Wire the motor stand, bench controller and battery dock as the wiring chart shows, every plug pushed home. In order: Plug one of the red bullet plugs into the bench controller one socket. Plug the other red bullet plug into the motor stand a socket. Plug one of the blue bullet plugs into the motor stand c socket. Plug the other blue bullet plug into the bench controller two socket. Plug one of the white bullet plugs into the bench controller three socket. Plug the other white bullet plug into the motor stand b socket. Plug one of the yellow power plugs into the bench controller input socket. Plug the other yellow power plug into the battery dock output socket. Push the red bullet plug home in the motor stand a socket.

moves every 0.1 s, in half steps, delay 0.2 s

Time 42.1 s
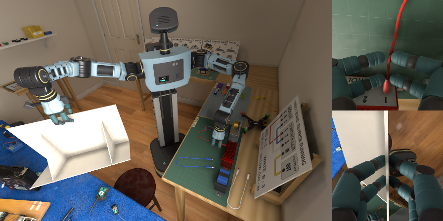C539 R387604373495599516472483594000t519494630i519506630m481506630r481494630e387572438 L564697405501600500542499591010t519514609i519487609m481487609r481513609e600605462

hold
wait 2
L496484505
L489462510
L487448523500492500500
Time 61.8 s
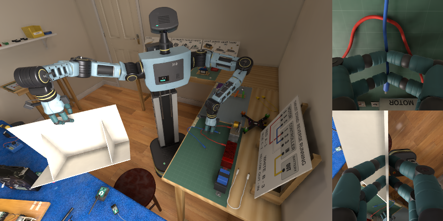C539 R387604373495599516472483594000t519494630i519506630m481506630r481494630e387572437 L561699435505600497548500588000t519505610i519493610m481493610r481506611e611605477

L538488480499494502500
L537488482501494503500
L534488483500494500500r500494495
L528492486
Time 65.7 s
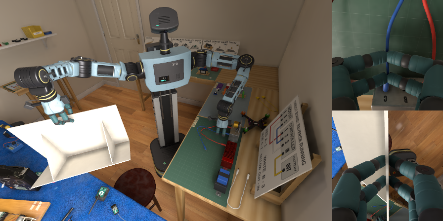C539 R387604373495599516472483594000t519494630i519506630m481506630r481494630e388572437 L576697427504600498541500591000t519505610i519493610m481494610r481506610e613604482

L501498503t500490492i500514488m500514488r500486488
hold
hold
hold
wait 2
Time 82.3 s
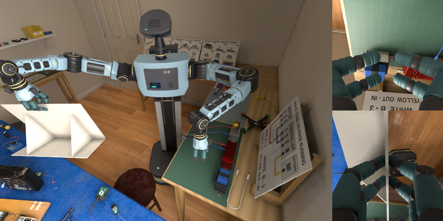C539 R340604401502599517512483598000t519494630i519506630m481506630r481494630e366572460 L529664361513599494538500592017t519516609i519483609m481484609r481516609e584592406

B515497461
B510499475
hold
hold
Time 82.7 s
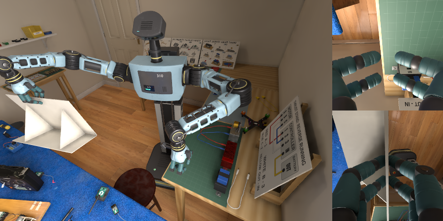C539 R325604416504599517526483595000t519494630i519506630m481506630r481494630e360572471 L506664348512599492552500585017t519516609i519483609m481484609r481516609e568592384

hold
hold
hold
hold
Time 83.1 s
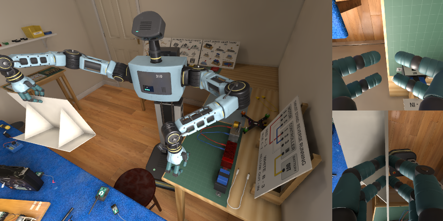C539 R324604418505599516528483594000t519494630i519506630m481506630r481494630e360572472 L504664347512599492553500585017t519516609i519483609m481484609r481516609e566592382

hold
hold
hold
L530504487
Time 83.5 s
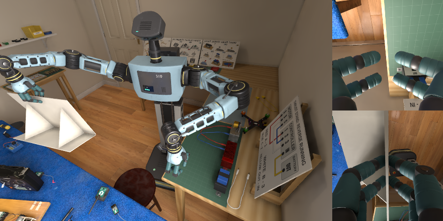C539 R324604418505598517528483594000t519494630i519506630m481506630r481494630e360572472 L503664347512599492553500585017t519516609i519483609m481484609r481516609e565592382

L562508469
L601514447
L627518433
L641520426e553514533
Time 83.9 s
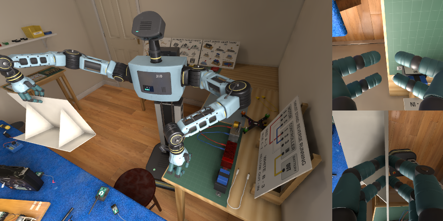C539 R324604418505599517528483594000t519494630i519506630m481506630r481494630e360572472 L509665344512599492553500585017t519516609i519483609m481484609r481516609e571593384

L647520424e540508527
L645518423
L642522424
L629534434
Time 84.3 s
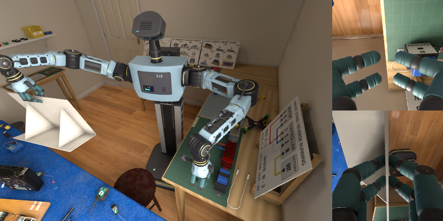C539 R324604418505599516528483594000t519494630i519506630m481506630r481494630e360572472 L531668332511599493553500585017t519516609i519483609m481484609r481516609e578595389

L611548445498502499500
L585568462
L563580474
L542576484
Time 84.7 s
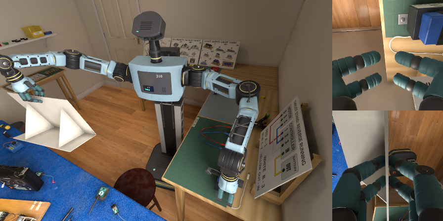C539 R324604418505599516528483594000t519494630i519506630m481506630r481494630e360572472 L554674320511599493554500584017t519516609i519483609m481484609r481516609e580598391

L529562489
L516538494
L507518499498500499500
hold
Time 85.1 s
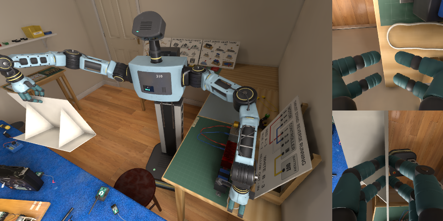C539 R324604418505599517528483594000t519494630i519506630m481506630r481494630e360572472 L563687316511599493554500584017t519516609i519483609m481484609r481516609e578604389

hold
hold
hold
hold
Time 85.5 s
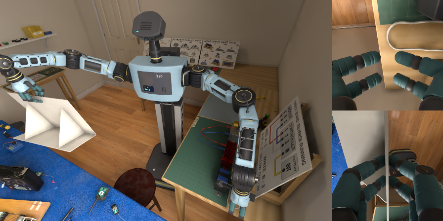C539 R324604418505599517528483594000t519494630i519506630m481506630r481494630e360572472 L564690316512599492554500584017t519516609i519483609m481484609r481516609e577605388

hold
L499498502
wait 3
L502522501e486504492
L504544502
L504554500
L506548501
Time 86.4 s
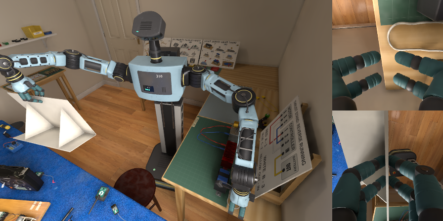C539 R324604418505599517528483594000t519494630i519506630m481506630r481494630e360572472 L563690316512599492554500584017t519516609i519483609m481484609r481516609e577605388

L504538502
L503530503
L501526503
L501524503
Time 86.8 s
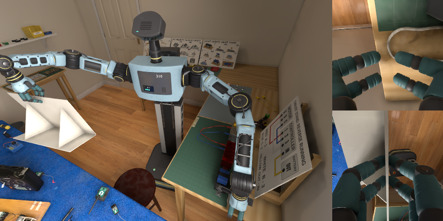C539 R324604418505599517528483594000t519494630i519506630m481506630r481494630e360572472 L564700315512599493554500584017t519516609i519483609m481484609r481516609e573610386

L502516501
hold
Lt500500501i500500501
hold
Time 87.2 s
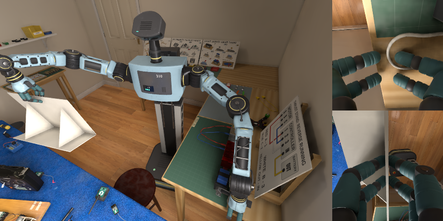C539 R324604418505599516528483594000t519494630i519506630m481506630r481494630e360572472 L564703315512599492554500584016t519516608i519484608m481484609r481516609e571611385

hold
Lt500496501i500504501m500505500r500495500
hold
Lt500496500i500504500m500505500
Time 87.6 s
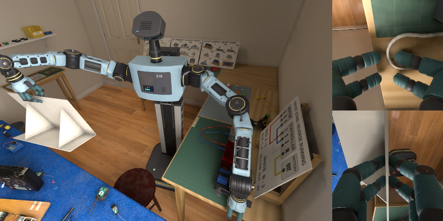C539 R324604418505599516528483594000t519494630i519506630m481506630r481494630e360572472 L564703315511599492554500584016t519516608i519484608m481484609r481516609e571611385

Lt500496500i500504500m500505500r500495500
Lt500496501i500504501m500505500r500495500
Lt500496501i500504501m500505500r500495500
Lt500496501i500504501m500505500r500495500
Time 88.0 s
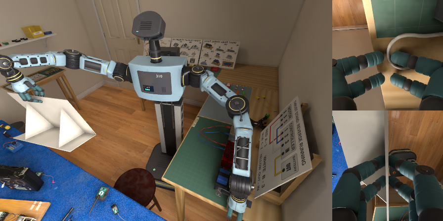C539 R324604418505599517528483594000t519494630i519506630m481506630r481494630e360572472 L564703315511599492554500584006t519511608i519488608m481489609r481511609e571612385

Lt500496501i500504501
Lt500496501i500504501m500505500r500495500
Lt500496501i500504501m500506500r500495500
Lt500495500i500505500m500506499r500494499
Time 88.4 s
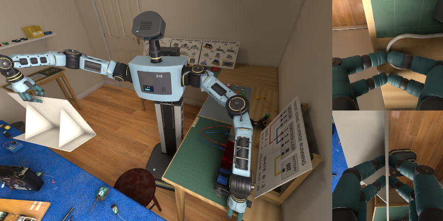C539 R324604418505599516528483594000t519494630i519506630m481506630r481494630e360572472 L564703315511599492554500584000t519506608i519493608m481493610r481507609e571611385

hold
Lt500497499i500504499
Lt500496497i500505496m500507494r500493494
Lt500494495i500509493m500511491r500490491
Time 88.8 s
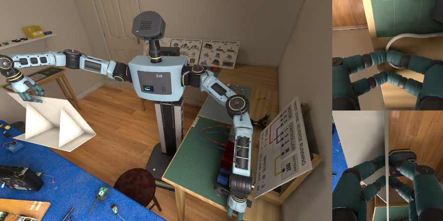C539 R324604418505599516528483594000t519494630i519506630m481506630r481494630e360572472 L564703316511599492554500584000t519505611i519493611m481494612r481506612e571611385

Lt500492493i500511491m500513488r500487488
Lr500488489
Lr500488490
Lt500493495
hold
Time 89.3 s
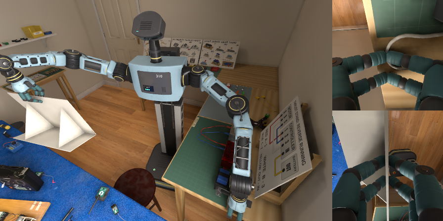C539 R324604418505599516528483594000t519494630i519506630m481506630r481494630e360572472 L564703315511599492554500584000t519504609i519493609m481495611r481505611e571611385

hold
L502486501
L502468501
L502448501
L501436503t500494495i500510493m500511491r500489491
L497418501t500493494i500511492m500512490
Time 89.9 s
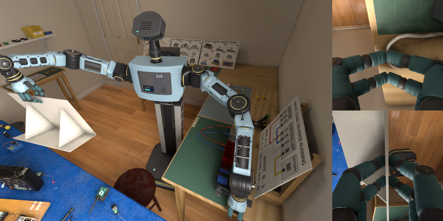C539 R324604418505598517528483594000t519494630i519506630m481506630r481494630e360572472 L564700315512599492554500584000t519504610i519493609m481495611r481505611e572610386

L496402500r500488490e518456508
L495390498e516450507
L493386497
L493384497
